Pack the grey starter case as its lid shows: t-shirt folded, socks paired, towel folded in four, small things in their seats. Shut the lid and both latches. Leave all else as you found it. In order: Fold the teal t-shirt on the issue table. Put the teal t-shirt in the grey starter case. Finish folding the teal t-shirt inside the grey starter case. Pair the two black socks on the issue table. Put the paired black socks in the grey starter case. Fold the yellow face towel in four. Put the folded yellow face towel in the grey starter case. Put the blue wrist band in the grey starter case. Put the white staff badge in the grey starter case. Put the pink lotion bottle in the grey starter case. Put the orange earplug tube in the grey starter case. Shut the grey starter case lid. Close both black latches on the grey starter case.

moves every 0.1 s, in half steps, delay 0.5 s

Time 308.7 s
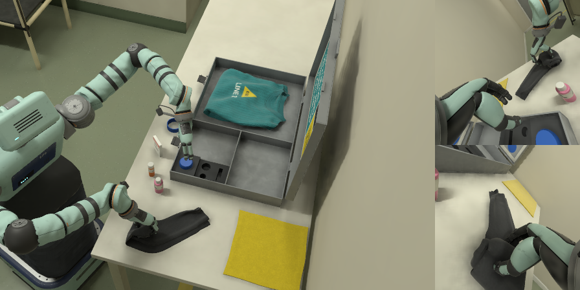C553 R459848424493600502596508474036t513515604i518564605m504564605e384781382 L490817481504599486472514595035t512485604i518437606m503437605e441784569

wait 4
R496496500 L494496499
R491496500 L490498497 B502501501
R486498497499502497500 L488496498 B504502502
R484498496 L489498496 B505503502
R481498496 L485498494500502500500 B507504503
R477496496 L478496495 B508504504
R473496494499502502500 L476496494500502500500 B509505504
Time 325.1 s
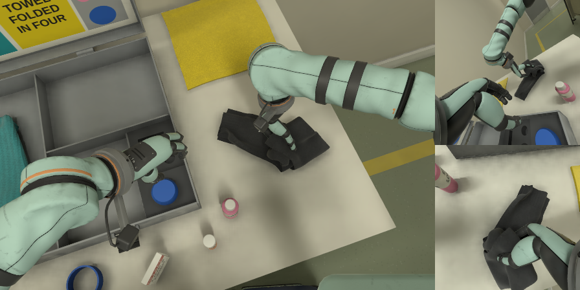C568 R529659312558562448453578541008t513529605i517549605m503550605e578598290 L474628292509599511436514424035t512485604i518437606m503437605e409593213

R500496500518500522500t500498500i500501500m500502500
R500496500518500522500t500495500i500505500m500505500
R502496499517500520500t500498500i500502500m500502500
R500496500514500518500t500495500i500505500m500505500
R500494500513500516500t500498500i500502500m500501500
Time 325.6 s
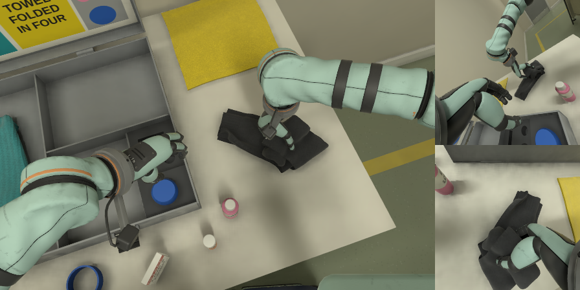C568 R528660313550575457443566550018t512524605i518555605m503555605e585597291 L474628291509599511436514424035t512485604i518437606m503437605e409593213

R498496501509500513500t500495500i500505500m500505500
R498496501506500508500t500498500i500501500m500501500
R498496501505500506500t500494500i500505500m500505500
R498498501505500506500t500498500i500501500m500501500
R498498501503500505500t501494500i500506500m500505500
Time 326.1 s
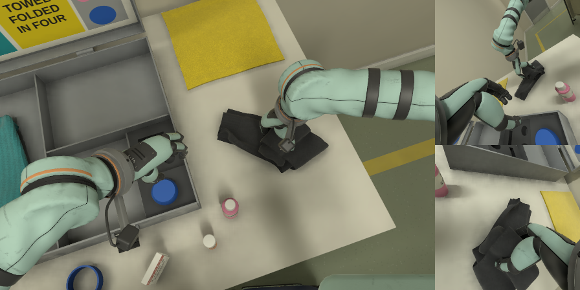C568 R527660314534589470433546558029t512519605i518560605m503560605e597596291 L474628291509599511436514424035t512485604i518437606m503437605e409593213

R499496503503500505500t501498500i500502500m501502500
R497496504505502506500t500494500i500506500m501506500
R496496502505502506500t500498500i500501500m500502500
R496494502507500510500t500495500i500505500m500505500
R496492505510500511500t500498500i500502500m500502500
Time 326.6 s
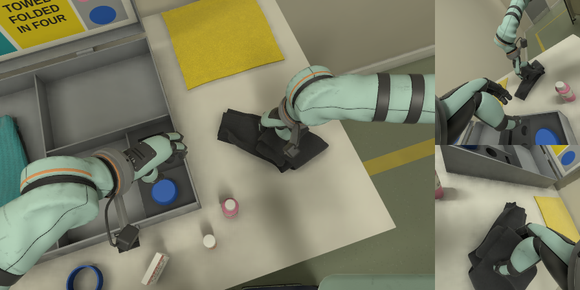C568 R526660314528593476430537561038t512514605i518565605m503565606e600596291 L474628292509599511436514424035t512485604i518437606m503437605e409593213

R497490504509500509500t500496500i500504500m500503500
R500488500506500508500i500502500
Rm500502500
R501494497501500502500
hold
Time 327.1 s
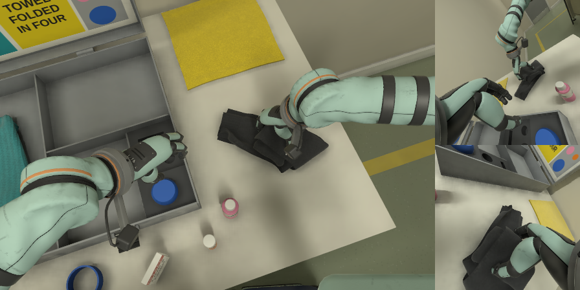C568 R524660316521596481428528563050t513508605i518571605m504571606e602597291 L474628292509599511436514424035t512485604i518437606m503437605e409593213

hold
hold
hold
hold
hold
hold
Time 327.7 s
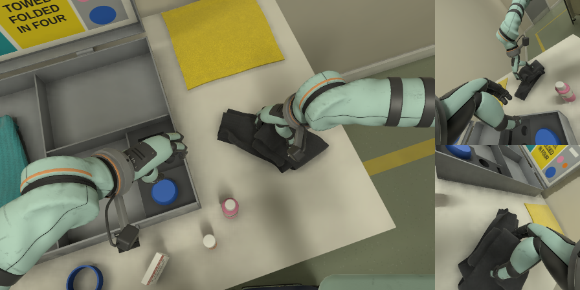C568 R523658317517597485427523564055t513505605i518573605m504573606e605597291 L474628292509599511436514424035t512485604i518437606m503437605e409593213

R504492498505500504500i500501500
R505488497510500511500t500499500m500501500
R507482496513502516500
R507478496516502518500
R509482495516502518500
R511488494516502518500t500502500i500498500m500498500
R514492493516500518500m500499500
R516496487514500518500t500507500i500496500m500497500
R517498484511500512500t500503500m500496500
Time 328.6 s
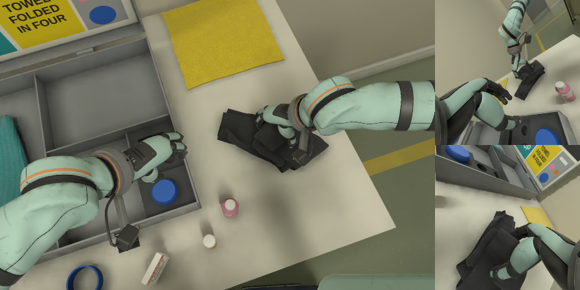C568 R524656317510599491426513566057t513505605i518574605m504574606e609597290 L474628292509599511436514424035t512485604i518437606m503437605e409593213

R517498484507500510500t500503500m500498500
R513498486506500508500i500498500m500498500
R511500487505500506500i500499500
R511504490t500506499i500496499m500497499
R509510491499500498500t500504500i500495500m500495500
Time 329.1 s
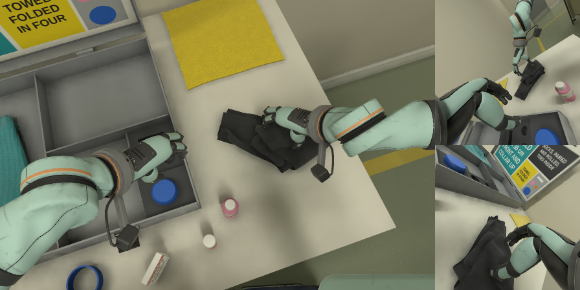C568 R526654316492599507426490567052t513507605i518572605m504573606e619599288 L474628292509599511436514424035t512485604i518437606m503437605e409593213

R506518495494498492500t500501500i500499500m500499500
R504524498490500489500t500505500i500497500m500497500
R499520498490500489500t500500499i500499500m500499500
R499514498494500492500t500505500i500496500m500498500
Rt501509498i500493499m500496499
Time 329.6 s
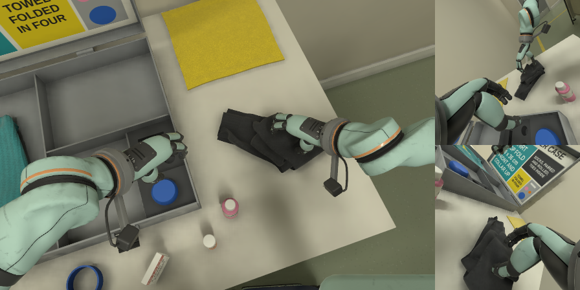C568 R529655313486598513427481566045t513511605i518568605m504569605e625602287 L474628292509599511436514424035t512485604i518437606m503437605e409593213

R504498498499500498500t501512498i500492499m500495499
Rt500507499
R501498497t500501500i500498500m500497500
Rt499498501
Rt499497501i500501500
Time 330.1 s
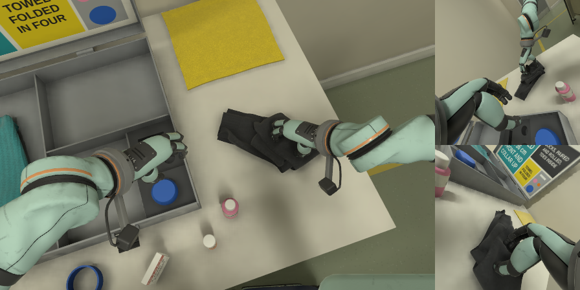C568 R529660312493600506426491567037t513515604i518564605m504565605e622602288 L474628292509599511436514424035t512485604i518437606m503437605e409593213

Ri500501501
Rt500498501
hold
Rm500499501
Rt500499500i500501500m500500501
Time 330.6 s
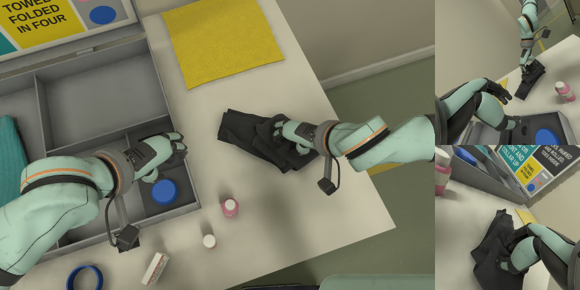C568 R530661312495600505426493567023t513523604i518557605m504560605e622602288 L474628292509599511436514424035t512485604i518437606m503437605e409593213

Rt500498500i500502500
Rt500497500i500503500m500501500
R502496499t500499500i500501500m500499500
Ri500499500
Rt500502500i500497500m500497500
Rt500505499i500497499m500498499
Rt501511498i500493499m500496499
R502498499497500499500t501516495i500490497m500495498
Rm500495499
R501496497500500500500t501509497i499494498m500496499
hold
Ri500497500m500498500
Rt500504500i500496500m500498500
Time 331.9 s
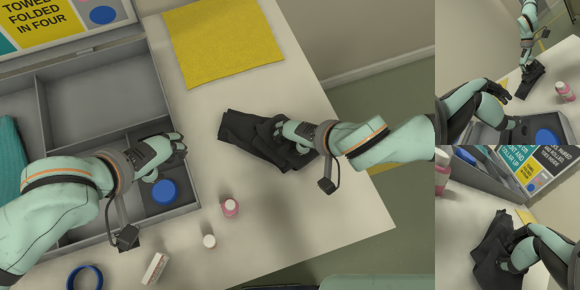C568 R530661312495600505426493567019t513524604i518555605m504557605e622602288 L474628292509599511436514424035t512485604i518437606m503437605e409593213

Ri500495499m500497500
R502498499t501506498i500495498m500497499
Rt501507498i500494498m500496499
hold
R501498497499500498500
Rt500507498i499492498
R502496499t500507497m500497499
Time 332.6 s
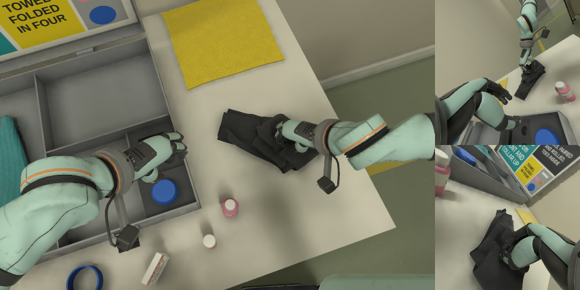C568 R529661312495600504426494567001t514536601i517548604m504550604e622602288 L474628292509599511436514424035t512485604i518437606m503437605e409593213

Rt500508497
Ri500492497
hold
Rt501509497i500492497m500497500
hold
Rt501509496i499491497m500497499
Rt501510496m500497499
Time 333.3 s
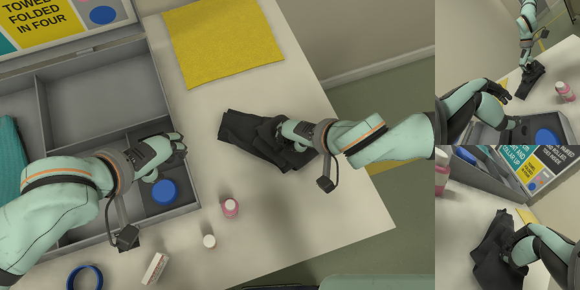C568 R529661312496600504426495567000t514536602i518547605m504547604e621602288 L474628292509599511436514424035t512485604i518437606m503437605e409593213

hold
Ri500491496m500497499
Rt501510496
Rt501509497i500492497
hold
Rt500506498i500494498m500498499
R503496496499500498500t499499500i500498499m500501500
Rt499492501i500504500m500505501
R502496499i500502500m500503501
R502494499t499489502i500507501m500507501
Rt500496501i500502500m500503500
R502494499t500493500i500506500m500506500
R502492499t500499500i500501500m500501500
R502488499t500495500i500506500m500506500
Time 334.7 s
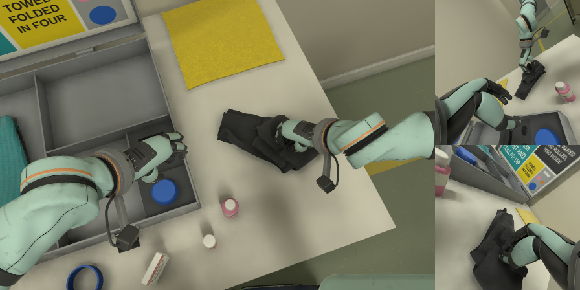C568 R530661312497600503426496567004t513532603i518549605m503549605e621601288 L474628292509599511436514424035t512485604i518437606m503437605e409593213

R500484500t500499500i500501500m500501500
R496476502t500494500i500506500m500506500
R495468503501500502500t500499500i500501500m500501500
R493470504t500494500i500506500m500506500
R490476507t500499500i500501500m500501500
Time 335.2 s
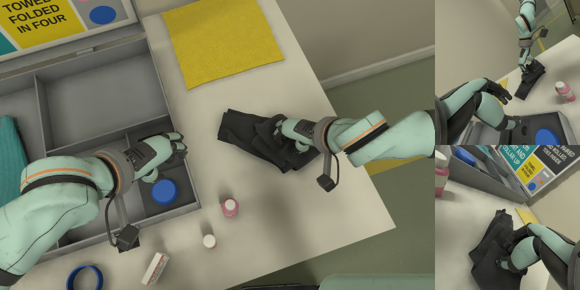C568 R529659312497600503426496567018t513524605i518555605m503555605e621601288 L474628292509599511436514424035t512485604i518437606m503437605e409593213

R488480511499500498500t500494500i500506500m500506500
R484484513495500496500t500499500i500501500m500501500
R482486516491500491500t500494500i500506500m500506500
R479488520490500489500t500499500i500501500m501500500
R480492517493500490500t500494500i500505500m500505500
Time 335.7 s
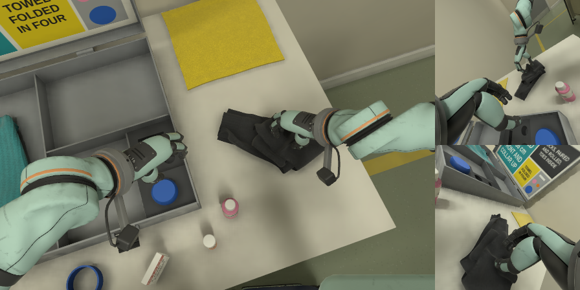C568 R528653314496600503426495567030t512519605i518561605m503561605e620597288 L474628291509599511436514424035t512485604i518437606m503437605e409593213

R486494512494500492500t500494500i500505500m500505500
R494494505
hold
hold
hold
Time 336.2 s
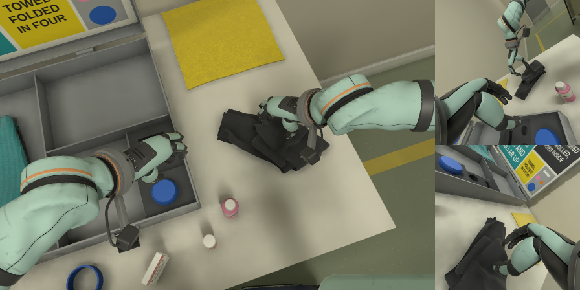C568 R523650319503600496426505567039t512514605i518565605m504565605e612595289 L474628292509599511436514424035t512485604i518437606m503437605e409593213

hold
hold
hold
hold
hold
R501504502500506500500
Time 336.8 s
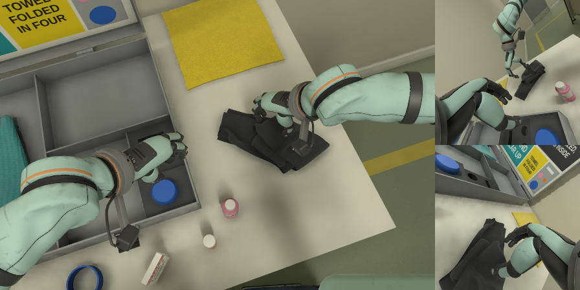C568 R521650320506600494426508567049t512508605i518570605m503570605e608594290 L474628292509599511436514424035t512485604i518437606m503437605e409593213

R501510506501510502500t501498500i500502500m500502500
R501516511503514501500t501497500i500503500m500503500
R501522511503516501500t500498500i500502500m500502500
R502524508501512502500t500497500i500503500m500503500
R502526504500508500500t500497500
R503528501m500502500
R504526498
R503520496500500500500
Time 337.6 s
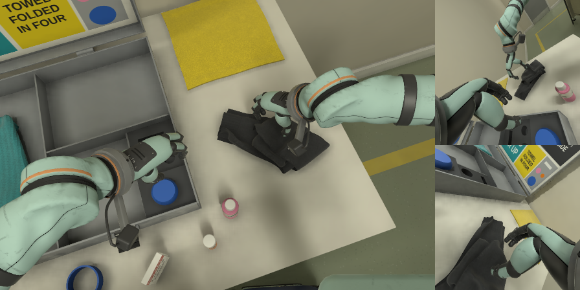C568 R521652322505600494431508572052t513507605i518572605m503572605e607595290 L474628292509599511436514424035t512485604i518437606m503437605e409593213

R503512496
R501506497
R501500497
hold
hold
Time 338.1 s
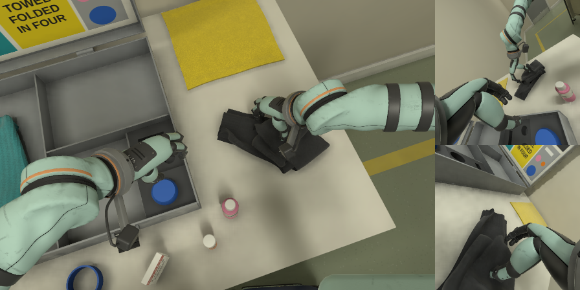C568 R521660323505600494436508576058t513504605i518575605m503575605e605599291 L474628292509599511436514424035t512485604i518437606m503437605e409593213

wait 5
R503498496499500498500t500501500
Rt500502500i500498500m500498500
R504496495m500499500
Rt500510500i499493500m500496500
R504498495498500501500t501517499i499489500m500494499
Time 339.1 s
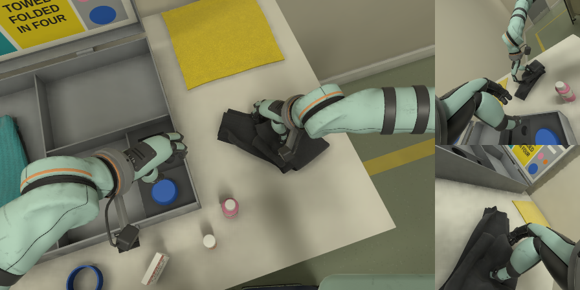C568 R521663323505600494436508576058t513504605i518575605m503575605e605600292 L474628292509599511436514424035t512485604i518437606m503437605e409593213

R506498495497500499500t501520498i499487499m500492499
Rt501518497i500487498m500490499
R503496494t501510497m500492499
R503496494499500498500t500501500i500498500m500496500
R504498495t499492502i500504501m500500501
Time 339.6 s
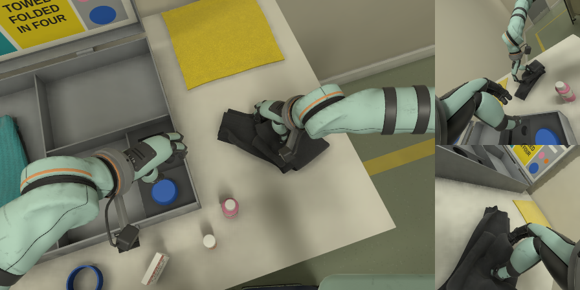C568 R521663323506600493436509576049t513510605i518570605m503572605e605600292 L474628291509599511436514424035t512485604i518437606m503437605e409593213

R504498495t499488502i500507501m500502501
R504496495497500499500t499491502i500504501m500500501
R504496495t500494501
R506498495499500498500t500500501i500498500m500498500
R506498495499500498500t500507499
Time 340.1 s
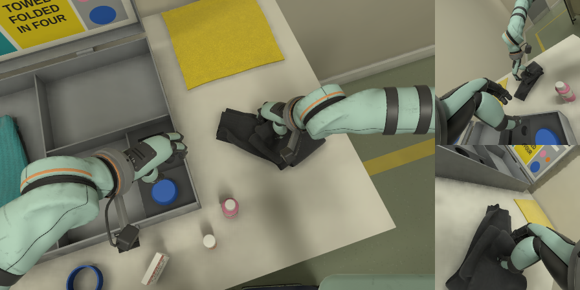C568 R522663321507599492436511576020t514527603i517557604m503561604e606599291 L474628292509599511436514424035t512485604i518437606m503437605e409593213

R504496495497500499500t501514497i500493499m500496499
R504496495497500499500t502520494i500489497m500494498
R504496495499500498500t502517495i500489497m500494498
R504496495498500496500t501512496i500492498m500495499
R503496494
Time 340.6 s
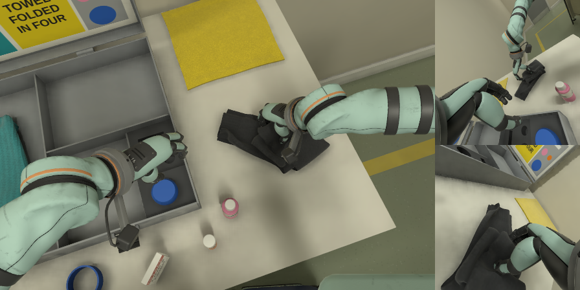C568 R523663321508599490436513576031t513517605i517561605m503561605e606599291 L474628292509599511436514424035t512485604i518437606m503437605e409593213

R504498495497500499500t501508498i500494499m500496500
R504498495497500499500t501509497i500493498
R503496496497500499500t501510497i500492498m500496499
R503496496498500496500t501511496m500496499
R503498496498500496500i499491498
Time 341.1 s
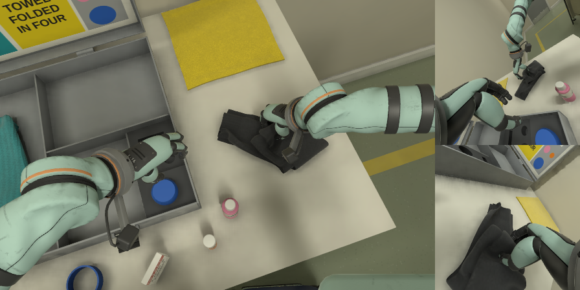C568 R524662320510599488437516576008t514533601i517552603m503555604e606598291 L474628292509599511436514424035t512485604i518437606m503437605e409593213

R503498496t501512495m501496499
R503496496497500499500m501496499
R504496495i500490497m500496499
R503498496499500498500t501513495m500496499
R504498498499500498500
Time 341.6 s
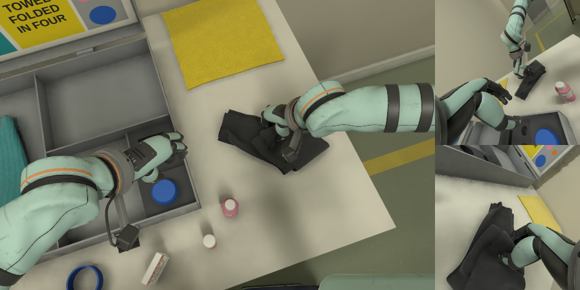C568 R524662319512598486437519575006t514533602i518552604m503553604e605598291 L474628292509599511436514424035t512485604i518437606m503437605e409593213

Rm500495499
Rt501514495
Ri499490496m500495498
Rt501515494
Ri499489496
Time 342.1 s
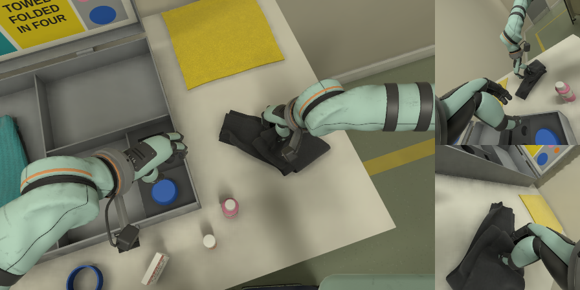C568 R525662319513598484437521575006t514533603i518551605m503552604e605598291 L474628292509599511436514424035t512485604i518437606m503437605e409593213

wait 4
R503488496
R503478496
R506468495501502502500
R510460493504504503500
R511458490505506504500
R511460487505506504500t501515494
R515462485507508505500
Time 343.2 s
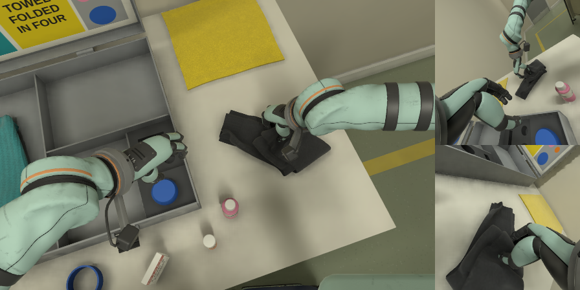C568 R525662319514598484437521575005t514533603i517551605m503551604e605597291 L474628292509599511436514424035t512485604i518437606m503437605e409593213

R517464480510508506500
R517466477511510508500
R521470475512512510500
R523478470514514509500
R523484467514516509500
